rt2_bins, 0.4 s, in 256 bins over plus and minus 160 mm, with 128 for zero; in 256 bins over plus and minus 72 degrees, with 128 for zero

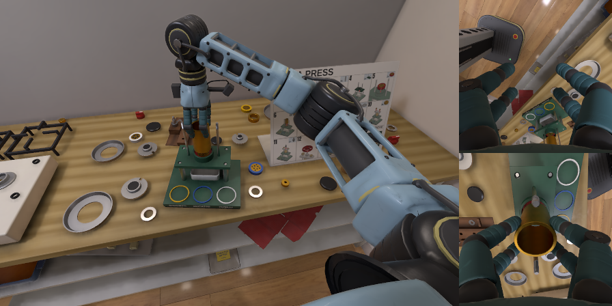R 541 -175 214, -3 1 -100, -86 51 3, 32, tips 19 -24 130, 19 24 130, -19 25 131, -19 -25 131. L 303 241 317, 0 0 -100, 94 33 0, 49, tips 19 33 131, 19 -33 131, -19 -33 131, -19 33 131. Base. Head -29 46. Camera 125 -38 560, 61 -33 -72, -48 -88 0

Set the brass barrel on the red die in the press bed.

0 133 125 121 132 135 128 216 128 128 128 128 128 128 128 128 128 128 128 128 128 128 128 128 128 128 141 128 128 128 128 128 128 128 128 128 128 128 128 128 128 128 128 128
